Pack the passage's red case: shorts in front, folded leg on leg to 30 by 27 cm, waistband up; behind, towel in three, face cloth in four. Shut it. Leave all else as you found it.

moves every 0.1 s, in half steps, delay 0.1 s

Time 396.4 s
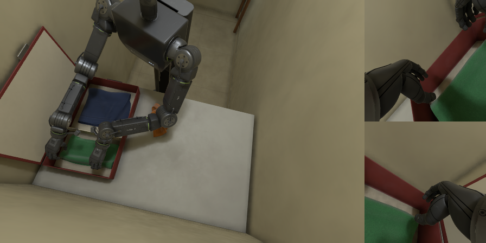C569 R372744291490597479461477411040t513513604i517566606m503566605r489566603l477567592e397707396 L418744284490597479539523589040t513487605i518435605m503434605r489434602l477432591e503717339

R509460517e485504519 L509460517
hold
hold
hold
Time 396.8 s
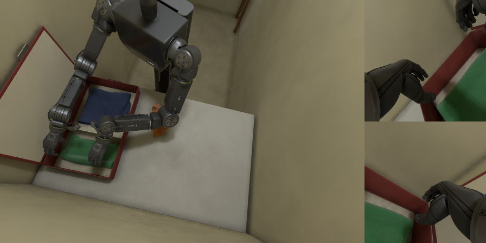C569 R374736294489596475462473412040t513513604i517566606m503566605r489566603l477567592e395709400 L420737286489596475539527588040t513487605i518435605m503434605r489434602l477432591e505718339

hold
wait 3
R502500500
hold
hold
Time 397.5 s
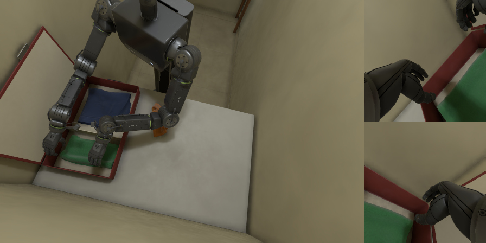C569 R374736294489596475462473412040t513513604i517566606m503566605r489566603l477567592e395709400 L420736286489596475539527588040t513487605i518435605m503434605r489434602l477432591e505718339

R500498500
hold
L500498502
B499500501
B494500507
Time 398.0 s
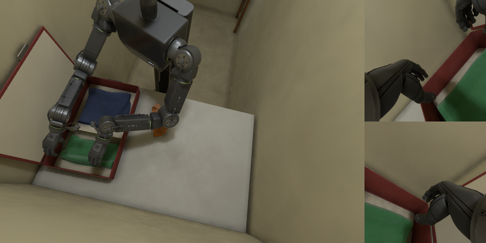C569 R373736293489596475462473412040t513513604i517566606m503566605r489566603l477567592e395708400 L420736286489596475539527588040t513487605i518435605m503434605r489434602l477432591e505718339

B483499518
B470498532
B458498544
B448497554
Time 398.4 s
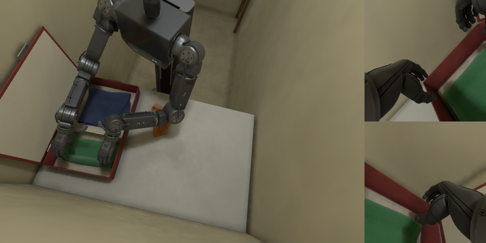C569 R386737293491596475468473409040t513513604i517566606m503566605r489566603l477567592e399709401 L433737289491596475533527591040t513487605i518435605m503434605r489434602l477432591e513718346

B442496562
B438495567
B436494569
B436494568
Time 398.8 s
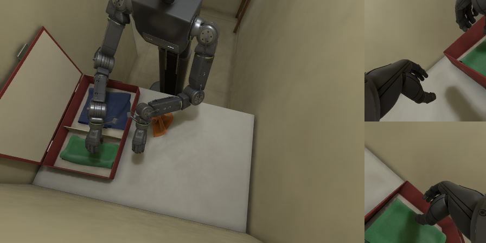C569 R425736300495596473485473405040t513513604i517566606m503566605r489566603l477567592e416709407 L472736304495596473515527595040t513487605i518435605m503434605r489434602l477432591e538718373

B440495564
B446496558
R498500500 B455497549
B465498538
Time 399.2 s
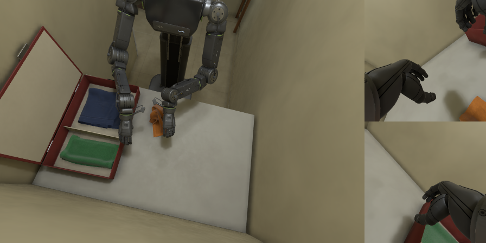C569 R457735312500596472501472404040t513513604i517566606m503566605r489566603l477567592e433708417 L502736324500596473499527596040t513487605i518435605m503434605r489434602l477432591e558718406

B477499525
B489500512
hold
hold
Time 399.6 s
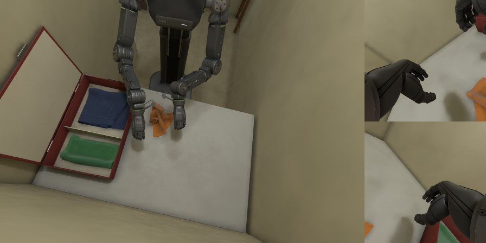C569 R472736319502596473509473404040t513513604i517566606m503566605r489566603l477567592e439708421 L516736335502596473491527596040t513487605i518435605m503434605r489434602l477432591e565718422

hold
hold
hold
hold
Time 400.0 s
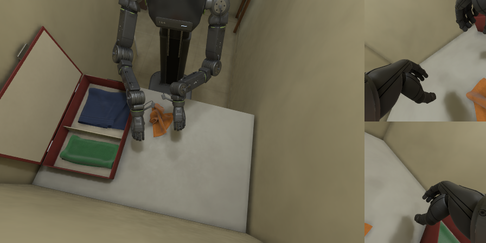C569 R472736318502596473509473404040t513513604i517566606m503566605r489566603l477567592e439708422 L516736334502596473491527596040t513487605i518435605m503434605r489434602l477432591e565718421

hold
hold
hold
hold
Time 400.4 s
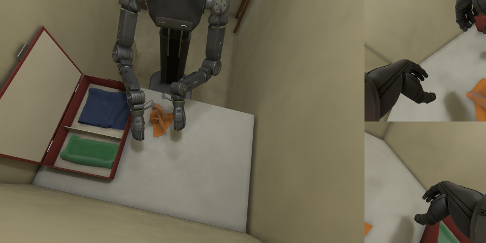C569 R472736318502596473509473404040t513513604i517566606m503566605r489566603l477567592e439708422 L516736334502596473491527596040t513487605i518435605m503434605r489434602l477432591e565718421

R491496518 L498504523500502500500t500498500i500502500m500501500r500502500l500503500
R482494534502502500500 L494510542t500496499r500503500
R473492550504502501500 L489520561502504500500t501488498i500506499m500503500
R467490563506502501500 L485528572502506500500t500498500i500501500m500500501
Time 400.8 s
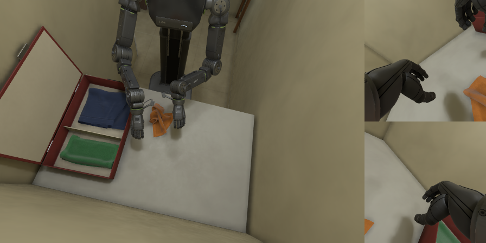C569 R470736321502596473509473404040t513513604i517566606m503566605r489566603l477567592e437709423 L515737337502596473492527596036t513484604i518436605m503435605r489436602l477435591e566719423

R460490571506502501500 L482538577504508499500t500492499i500505500m500503500
R458490577508502500500 L482546577504508499500t499504501i500499501m500501500
R456490580508502500500 L481552573506506501500i500499500
R456488580508502500500 L478556567510506500500
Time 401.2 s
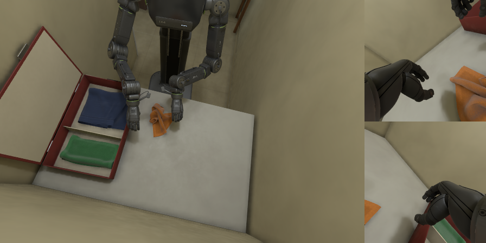C569 R464734332501597477508476403040t513513604i517566606m503566605r489566603l477567592e430713430 L513744349501597475496525597029t513480604i518439606m503437605r489437602l477435591e568723431

R456488578508502500500 L479560559516506501500e499512527
R459490573508502500500 L479562549520504500500
R464492566506502501500 L483562540523504502500
R472492556506502501500 L485554529520502500500
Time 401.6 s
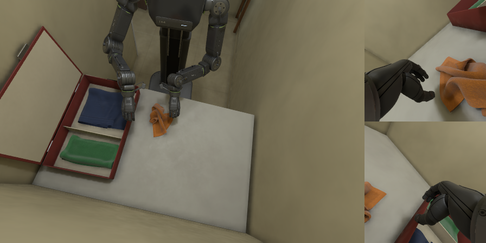C569 R457732344501598480506480402040t513513604i517566606m503566605r489566603l477567592e422715439 L509754359501599483499517599033t512483605i518438605m503437605r489437602l477435591e568726437

R481494538 L492538520515502501500
L496520511
hold
hold
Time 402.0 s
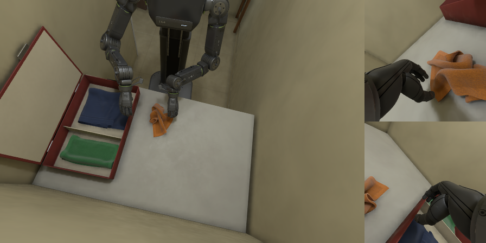C569 R454732350501598482506482402040t513513604i517566606m503566605r489566603l477567592e417715444 L507760362500600491500509600033t512483605i518438605m503437605r489437602l477435591e566726438

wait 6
L502504500502500500500
L502510498502498500500
L499516496504498499500
L499522496504498499500
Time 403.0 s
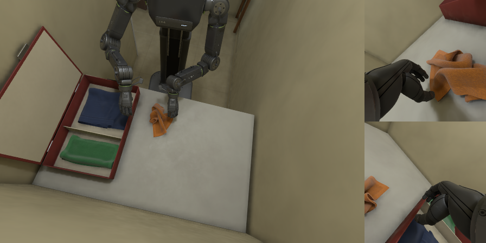C569 R454732350501598483506483402040t513513604i517566606m503566605r489566603l477567592e417715444 L508760362500600492500508600033t512483605i518438605m503437605r489437602l477435591e566726438

L497524496506498501500
L497526496506496501500
L497526494
L499526494504496501500
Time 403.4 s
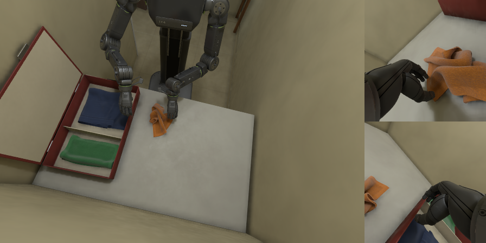C569 R454732350501598483506483402040t513513604i517566606m503566605r489566603l477567592e417715444 L507765361500600495498505600033t512483605i518438605m503437605r489437602l477435591e564726437

L499522494504498499500
L499518496504498501500
hold
hold
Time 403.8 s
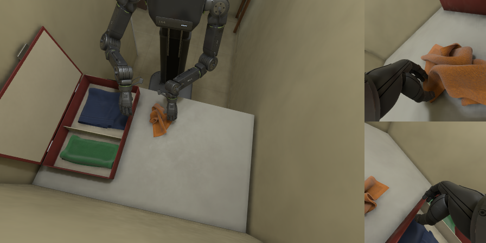C569 R454732350501598483506483402040t513513604i517566606m503566605r489566603l477567592e417715444 L507769360500600497496503600033t512483605i518438605m503437605r489437602l477435591e562726436

L500502502
hold
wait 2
L502502502
L502506502
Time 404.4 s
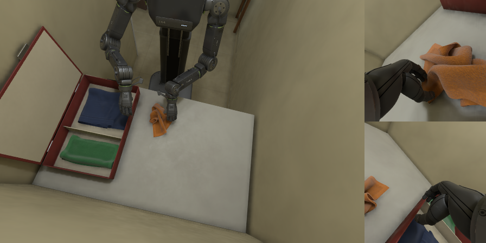C569 R454732350501598483506483402040t513513604i517566606m503566605r489566603l477567592e417715444 L506769360500600498496502600033t512483605i518438605m503437605r489437602l477435591e562726436

L502512502
L500514502
L500514502
L500512502
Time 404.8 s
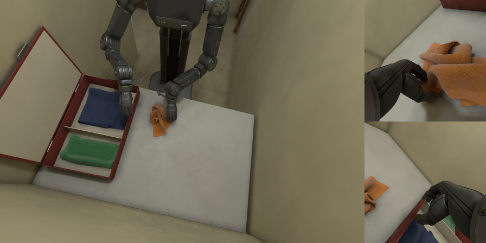C569 R454732350501598483506483402040t513513604i517566606m503566605r489566603l477567592e417715444 L507771360500600498496502600033t512483605i518438605m503437605r489437602l477435591e562726436

Lt501501500
L502506502
Lt502501500
L502504502
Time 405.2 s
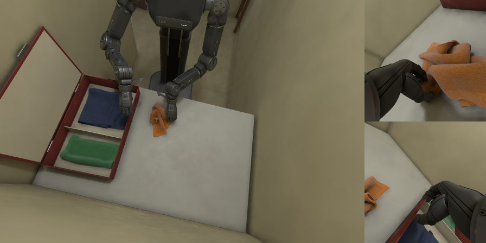C569 R454732351501598482506482402040t513513604i517566606m503566605r489566603l477567592e417715444 L506771360500600498496502600033t512483604i518438605m503437605r489437602l477435591e561726436

Lt502501500
hold
Li500499501
hold
Lt502501501
hold
Lt503501501
Lm501500501
hold
Li500498500
Lt501497500i500504500m500503500r500503500l500504500
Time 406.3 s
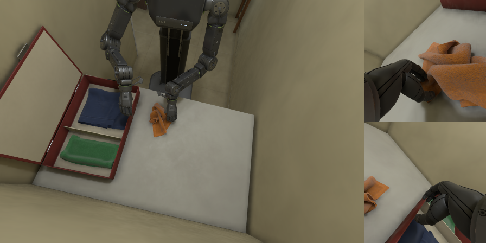C569 R454732350501598483506483402040t513513604i517566606m503566605r489566603l477567592e417715444 L507771360500600498496502600033t513483605i518438606m504438606r489437602l477435591e561726436

Lt500494500i500507500m499506500r500505500l500506500
L500504502l500506500
Lt500494500i500508500m500506500r500505500l500505500
L502504502t500494500i500508500m500506500r500505500l500505500
Lt500494499i500508499m500506499r500505500l500505500
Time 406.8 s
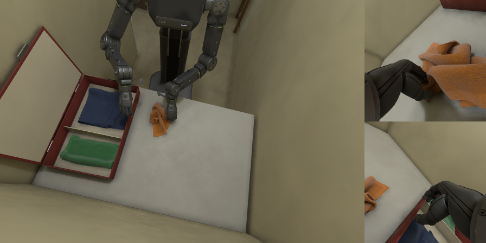C569 R454732350501598483506483402040t513513604i517566606m503566605r489566603l477567592e417715444 L506771360500600498496502600024t512480605i518444606m503443606r489441602l477441591e561726436

Lt500493499i500509499m500506500r500505500l500504500
Lt500493499i500508499m500505500r500505500l500504500
Lm500505500r500505500l500504500
Lt500495500i500507499m500505500r500505500l500504500
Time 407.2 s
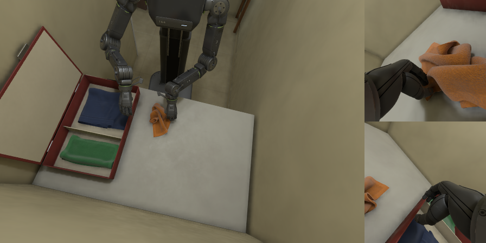C569 R454732350501598483506483402040t513513604i517566606m503566605r489566603l477567592e417715444 L506771360500600498496502600010t512474605i518453606m503451605r489448602l477447591e561726436

Lt500494500i500506499m500505500r500505500l500504500
Lt500493500i500507498m500506500r500505500l500504500
Lt500497499m500506499r500505500l500504500
Li499503499m500507499r500505500l500505500
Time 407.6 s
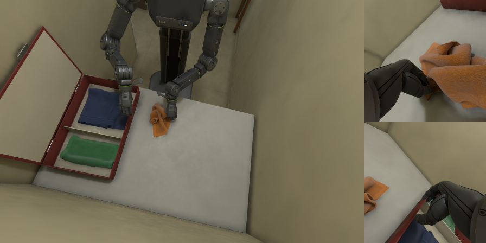C569 R454732350501598483506483402040t513513604i517566606m503566605r489566603l477567592e417715444 L506771360500600498496502600005t512473606i518457606m503455606r489454602l477452591e561726436

Lt501481494i498510496m501505497r500506500l500507500
Lt503467486i498516492m501508495
Lt506458477i497522488m501510493
Lt506460478
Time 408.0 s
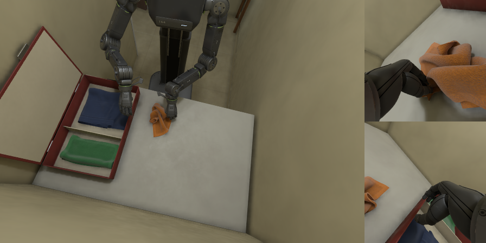C569 R454732350501598483506483402040t513513604i517566606m503566605r489566603l477567592e417715444 L506771360500600498496502600002t512472605i517457606m503457606r489460603l476459592e561726436

hold
Li497523488
Lm497511494
hold
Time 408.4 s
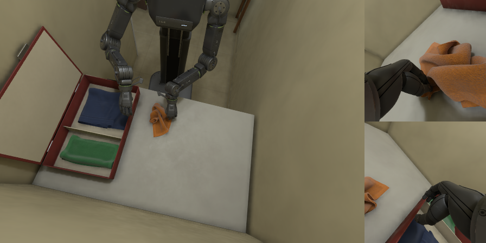C569 R454732350501598483506483402040t513513604i517566606m503566605r489566603l477567592e417715444 L507771360500600498496502600001t514470605i518456606m507456606r489461603l477460591e561726436

hold
hold
hold
hold
L502506502
hold
hold
hold
L504504501
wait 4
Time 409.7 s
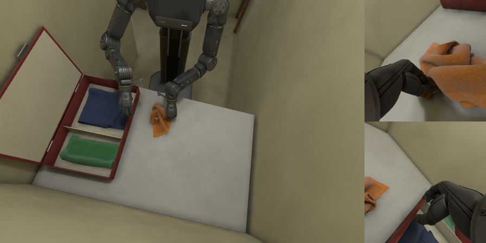C569 R454732350501598483506483402040t513513604i517566606m503566605r489566603l477567592e417715444 L506771360500600498496502600001t512470605i518457606m503456606r489462602l477460591e561726436

hold
L514490499500504500500
L526482497502510498500
L538474495502514498500
L543470492500518500500
L547474491500522500500
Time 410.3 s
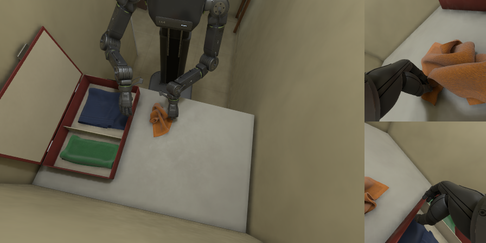C569 R454732350501598483506483402040t513513604i517566606m503566605r489566603l477567592e417715444 L509769359500600499500501600001t512470605i518457606m503456606r489462602l477460591e565726436

L549482489500524500500
L548488487500526500500
L548492485500526500500
L550494482500528500500
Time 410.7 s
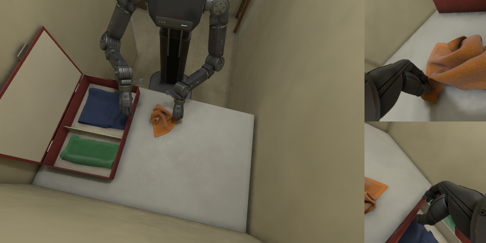C569 R454732350501598483506483402040t513513604i517566606m503566605r489566603l477567592e417715444 L517766357500600499513501599001t513470605i518457606m503456606r489462602l477460591e573724435

L551494480500530500500
L551494480500530500500
L551496480500530500500
L551498478500530502500
